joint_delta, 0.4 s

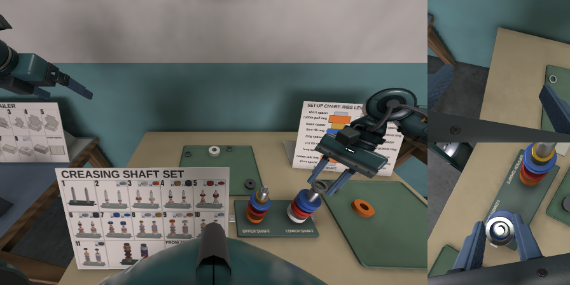R joints 77 76 -71 119 -64 96 -85, 319 -273 1038, -28 33 -90, 77 64 0, 34. L joints 129 77 -104 105 -93 77 28, 502 409 1197, 61 0 -79, 0 -100 0, 110. Torso joints 426. Base. Head 0 41. Camera 113 0 1361, 75 0 -66, 0 -100 0

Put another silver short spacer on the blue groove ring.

R463504482502466462478490
